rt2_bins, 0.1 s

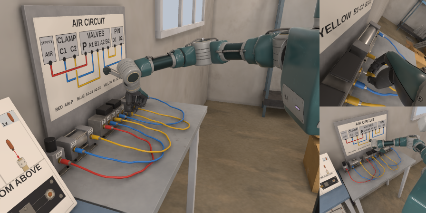R 596 -328 48, 18 4 -98, -25 -96 -9, 8, tips 14 34 124, 23 57 125, 6 59 125, -10 43 56, -22 42 51. Base. Camera 356 611 454, 12 -92 -37, -99 -12 0

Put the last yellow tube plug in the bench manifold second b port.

0 129 128 128 128 128 128 255 128 128 128 128 128 128 128 128 128 128 128 128 128 128 128 128 128 128
